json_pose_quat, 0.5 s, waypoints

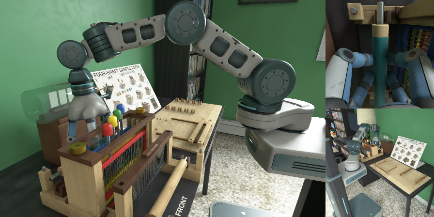R 631 257 96, -14 2 -99, -58 81 10, 33, tips 0 -25 155, 27 0 156, 0 27 156, -25 0 156. Base. Camera 328 679 388, 23 -92 -33, -97 -25 2
{"arm": {"position": [0.631, 0.257, 0.096], "rotation": [0.065, 0.310, -0.948, -0.032], "gripper": 0.033, "thumb": [0.000, -0.025, 0.155], "index": [0.027, 0.000, 0.156], "middle": [0.000, 0.027, 0.156], "ring": [-0.025, 0.000, 0.156]}, "base": [0.000, 0.000, 0.000]}

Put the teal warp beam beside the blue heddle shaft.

{"arm": {"position": [0.625, 0.257, 0.088], "rotation": [0.079, 0.309, -0.947, -0.041], "gripper": 0.018, "thumb": [0.000, 0.004, 0.138], "index": [-0.020, 0.001, 0.119], "middle": [0.002, -0.021, 0.118], "ring": [0.019, 0.002, 0.123]}}
